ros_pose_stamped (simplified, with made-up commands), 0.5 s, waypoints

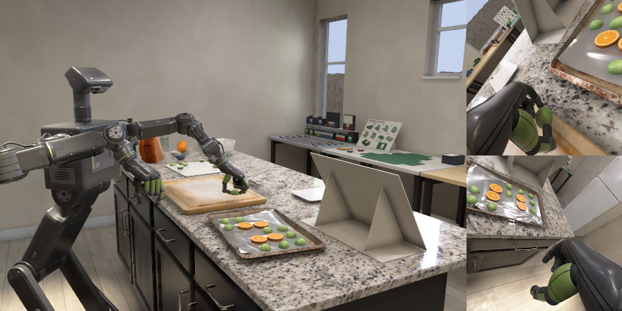R 428 -284 170, -1 0 -100, 100 0 -1, 30, tips 15 15 125, 15 78 125, 7 44 74, -9 41 66, -21 39 60. L 583 213 59, -1 1 -100, -99 -16 0, 19, tips 17 -22 107, 17 -69 108, 7 -44 67, -10 -41 59, -22 -40 54. Base. Camera 975 -1395 534, -24 95 -18, 97 24 0
right_pose: {position: {x: 0.4280, y: -0.2844, z: 0.1700}, orientation: {x: -0.706, y: -0.708, z: 0.004, w: 0.000}}
right_gripper: {position: 0.0303}
right_thumb: {thumb_x: 0.0155, thumb_y: 0.0155, thumb_z: 0.1249}
right_index: {index_x: 0.0153, index_y: 0.0776, index_z: 0.1255}
right_middle: {middle_x: 0.0066, middle_y: 0.0439, middle_z: 0.0743}
right_ring: {ring_x: -0.0095, ring_y: 0.0405, ring_z: 0.0660}
right_little: {little_x: -0.0210, little_y: 0.0387, little_z: 0.0599}
left_pose: {position: {x: 0.5825, y: 0.2134, z: 0.0590}, orientation: {x: -0.762, y: 0.648, z: 0.006, w: 0.002}}
left_gripper: {position: 0.0191}
left_thumb: {thumb_x: 0.0167, thumb_y: -0.0224, thumb_z: 0.1069}
left_index: {index_x: 0.0173, index_y: -0.0690, index_z: 0.1077}
left_middle: {middle_x: 0.0065, middle_y: -0.0440, middle_z: 0.0670}
left_ring: {ring_x: -0.0103, ring_y: -0.0413, ring_z: 0.0594}
left_little: {little_x: -0.0215, little_y: -0.0403, little_z: 0.0544}
base: {forward: 0.0000, left: 0.0000, turn_left: 0.000}

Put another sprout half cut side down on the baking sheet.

right_pose: {position: {x: 0.4282, y: -0.2850, z: 0.1698}, orientation: {x: -0.706, y: -0.708, z: 0.003, w: 0.000}}
right_gripper: {position: 0.0301}
right_middle: {middle_x: 0.0065, middle_y: 0.0441, middle_z: 0.0737}
right_ring: {ring_x: -0.0095, ring_y: 0.0406, ring_z: 0.0660}
right_little: {little_x: -0.0205, little_y: 0.0387, little_z: 0.0592}
left_pose: {position: {x: 0.6728, y: 0.1002, z: 0.0523}, orientation: {x: -0.689, y: 0.724, z: 0.003, w: 0.002}}
left_gripper: {position: 0.0163}
left_thumb: {thumb_x: 0.0165, thumb_y: -0.0237, thumb_z: 0.1061}
left_index: {index_x: 0.0178, index_y: -0.0654, index_z: 0.1067}
left_middle: {middle_x: 0.0065, middle_y: -0.0440, middle_z: 0.0678}
left_ring: {ring_x: -0.0100, ring_y: -0.0410, ring_z: 0.0597}
left_little: {little_x: -0.0211, little_y: -0.0402, little_z: 0.0545}
base: {forward: -0.0001, left: 0.0002, turn_left: 0.000}
